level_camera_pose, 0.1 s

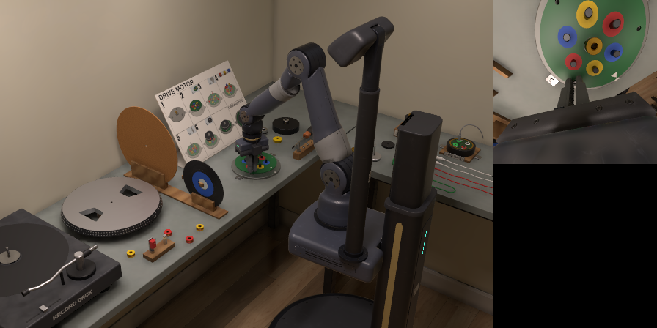R 17 1227 2017, 0 100 0, 89 0 45, 8. Base. Camera 1261, 0 51 86, 100 0 0
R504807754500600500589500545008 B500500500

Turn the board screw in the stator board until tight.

R505807754500600500600500508000
